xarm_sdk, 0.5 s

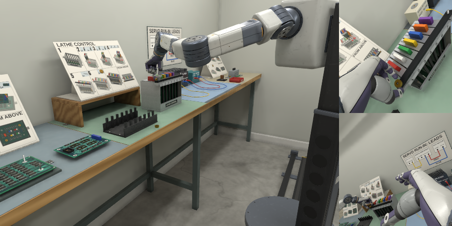R 469 -204 1233, 2 97 -23, 95 5 32, 96, tips 15 -12 123, 21 106 124, 4 106 125, -13 107 122, -28 104 102. L 601 422 1013, 0 0 -100, -100 9 0, 13, tips 16 -27 124, 15 -67 125, 7 -43 72, -10 -40 62, -21 -39 57. Base. Camera -468 1159 1216, 76 -58 -29, -61 -79 -1
right.set_servo_cartesian([469.3, -204.1, 1232.8, 125.8, -67.1, 145.2])
right.set_gripper_position(850)
right.move_thumb(14.9, -12.1, 123.1)
right.move_index(21.1, 105.7, 124.2)
right.move_middle(3.9, 106.3, 125.3)
right.move_ring(-12.5, 106.7, 121.6)
right.move_little(-28.1, 104.4, 102.2)
left.set_servo_cartesian([600.8, 422.2, 1012.6, -179.8, 0.1, -95.1])
left.set_gripper_position(119)
left.move_thumb(16.0, -26.8, 124.2)
left.move_index(14.9, -67.4, 125.3)
left.move_middle(6.6, -43.0, 71.5)
left.move_ring(-9.7, -40.0, 62.4)
left.move_little(-21.2, -39.3, 57.2)
base.move(0.0, 0.0, 0.0)

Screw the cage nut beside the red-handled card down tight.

right.set_servo_cartesian([469.4, -204.3, 1232.8, 125.7, -67.1, 145.2])
right.move_thumb(14.9, -12.0, 123.1)
left.set_servo_cartesian([600.1, 421.1, 1015.7, -179.8, 0.0, -92.6])
left.set_gripper_position(125)
left.move_thumb(14.9, -26.4, 124.2)
left.move_index(14.8, -67.1, 125.2)
left.move_middle(6.6, -43.9, 74.5)
left.move_ring(-9.7, -40.0, 65.5)
left.move_little(-21.2, -39.3, 59.9)
